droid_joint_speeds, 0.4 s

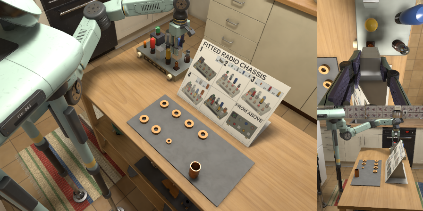R joints -15 105 82 82 76 100 43, 727 -262 179, 0 0 -100, 92 -38 0, 33. Torso joints 618. Base. Camera -177 -581 908, 57 27 -77, 42 -91 0

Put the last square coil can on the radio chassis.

[-0.01, -0.05, 0.04, 0.03, 0.04, -0.05, 0.02, 0.82, 0.000, 0.000, 0.000, 0.000]
